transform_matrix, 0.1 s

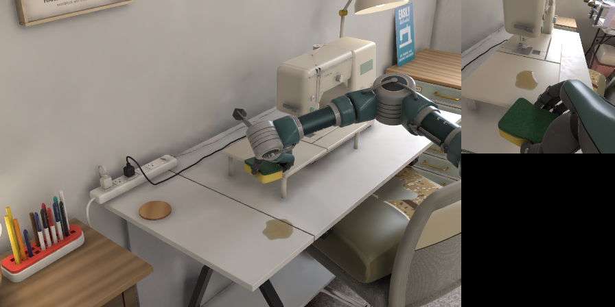R 490 -583 126, 27 -43 -86, -77 -63 7, 52, tips 16 12 124, 21 79 125, 4 79 125, -13 75 122, -28 75 109. Camera 646 705 833, -5 -89 -46, -100 6 -2
matrix: 0.577 -0.772 0.267 0.490 -0.648 -0.631 -0.426 -0.583 0.497 0.073 -0.865 0.126; gripper: 0.052; thumb: 0.016 0.012 0.124; index: 0.021 0.079 0.125; middle: 0.004 0.079 0.125; ring: -0.013 0.075 0.122; little: -0.028 0.075 0.109

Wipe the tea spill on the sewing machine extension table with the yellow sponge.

matrix: 0.516 -0.827 0.225 0.479 -0.699 -0.558 -0.448 -0.633 0.495 0.074 -0.866 0.137; gripper: 0.037; thumb: 0.015 0.016 0.124; index: 0.021 0.078 0.125; middle: 0.004 0.078 0.124; ring: -0.013 0.073 0.122; little: -0.027 0.075 0.109
